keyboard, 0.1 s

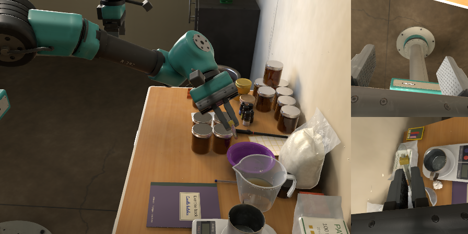R 127 425 599, 45 56 -70, -86 47 -18, 9. L -177 385 996, 0 100 0, -3 0 -100, 94. Camera 753, 1 57 82, 100 -2 0

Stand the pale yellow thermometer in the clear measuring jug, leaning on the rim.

R> d11 r3 s15 k3 l2 x9
